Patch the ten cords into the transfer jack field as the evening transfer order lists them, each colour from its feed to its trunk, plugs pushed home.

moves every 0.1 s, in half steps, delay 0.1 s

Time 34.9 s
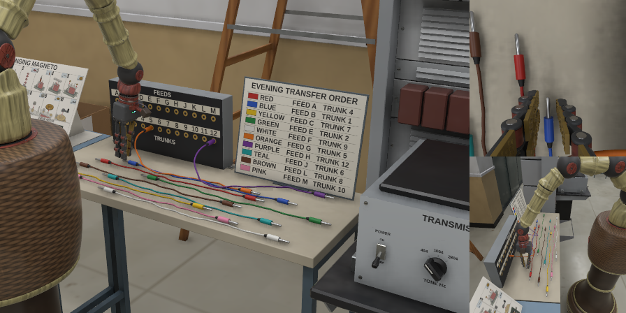C522 R407692751487599505557503582022e394538689

R515502485
R524496481
R529496476
R532496477
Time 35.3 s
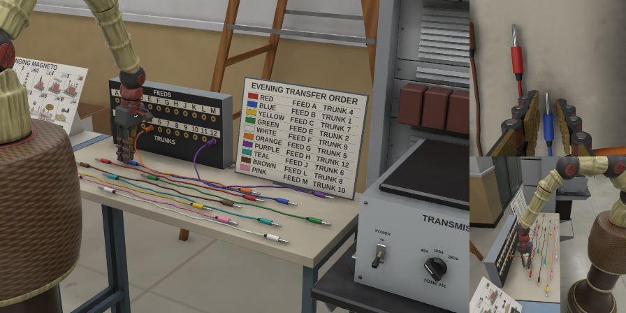C522 R410694750487599506557503582022e396540688

R530498478
R524500481
R517502484
R511504491
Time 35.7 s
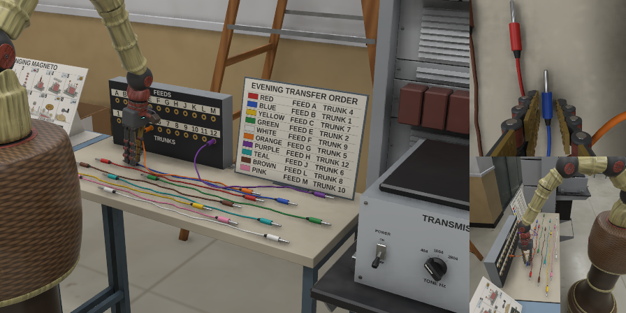C522 R416694746487599506557503582022e400539686

R505504496
R501500497
hold
hold
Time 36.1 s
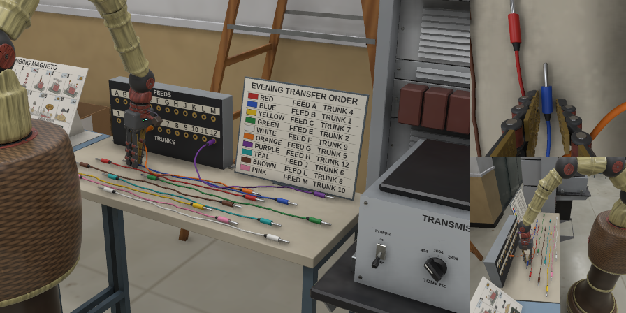C522 R417695745487599506557503582022e401540686

hold
R501498497500500500478
hold
R501500497
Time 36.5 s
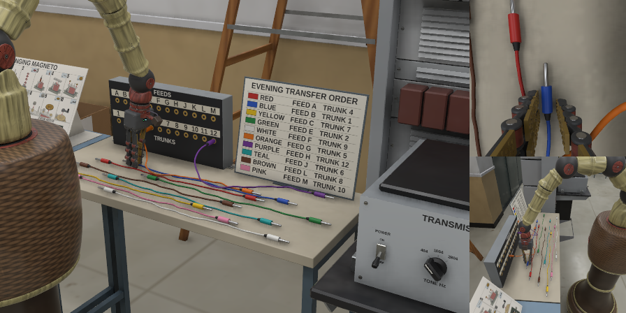C522 R417695745487599506557503582022e401540686

hold
hold
hold
hold
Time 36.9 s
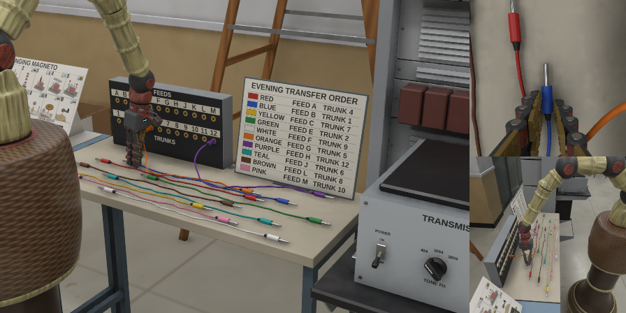C522 R417696745487599505557503582014e401541686

R499496498
R501492497
R501482497
R505460496
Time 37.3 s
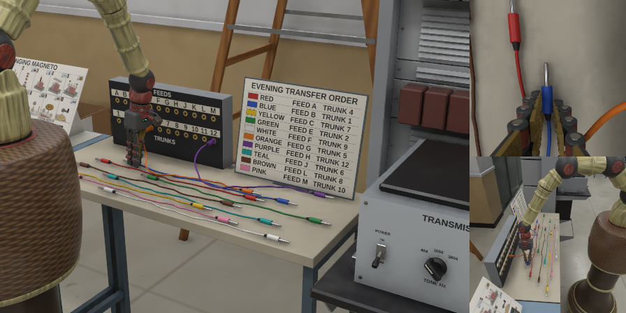C522 R417695745487599505557503582013e401540686

R508440492
R509422492
R510416493
R506412499498506501500
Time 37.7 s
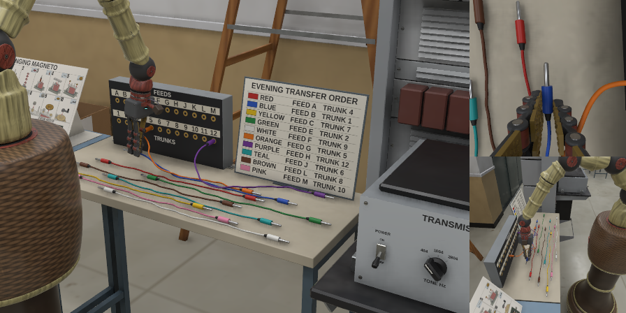C522 R419683744487599506557502582013e400532683

R499418503498512501500
R486432513500526500500
R474450520500540500500
R465470529500550500500
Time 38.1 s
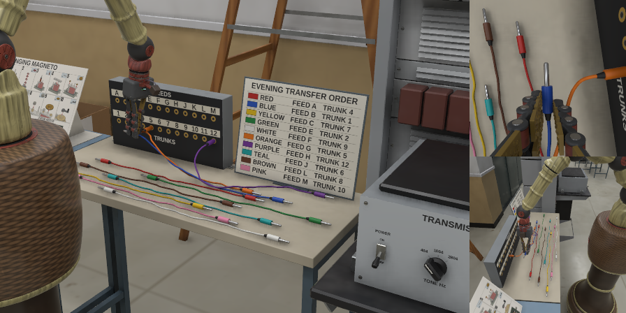C522 R418669746488599508567502574013e398521678

R462486532500552500500
R460494533502554499500
R460496533502556499500
R459496531501556497500
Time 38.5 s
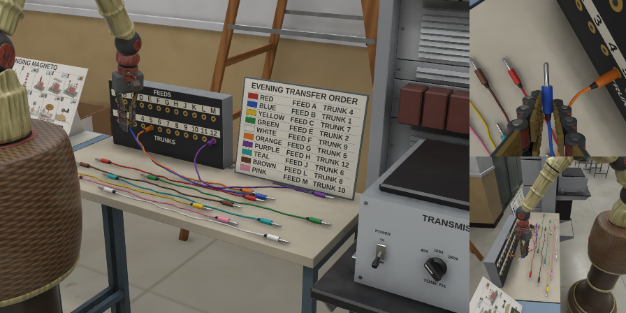C522 R410666753492599512590502544013e391518679

R459496531499556498500
R459496531501556497500
R460496533502556499500
R460496533502556499500
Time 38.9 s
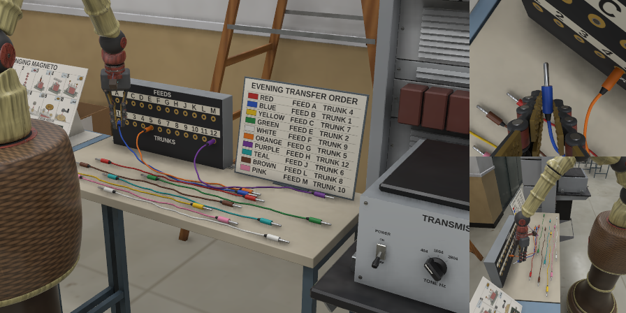C522 R401666760499599514600500506013e384519682

R460496533500556500500
R460496533499556498500
R459496536501554497500
R458502538502548499500
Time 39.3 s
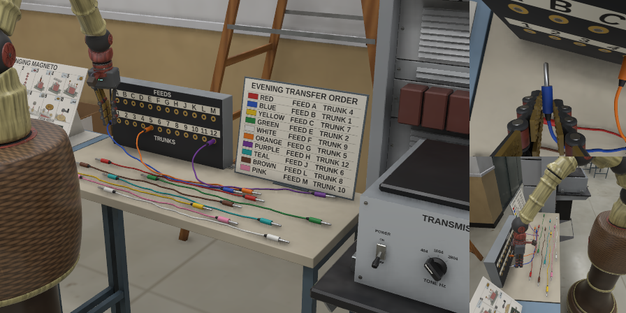C522 R393666768505599513595500468013e377521686

R459510540502538499500
R472522536500524500500
R488526532500512500500
R499526518
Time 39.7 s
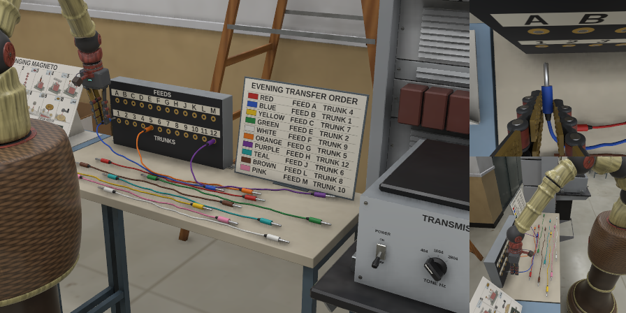C522 R386670776508599511585499447013e371527691

R504516509
R504504500
hold
hold
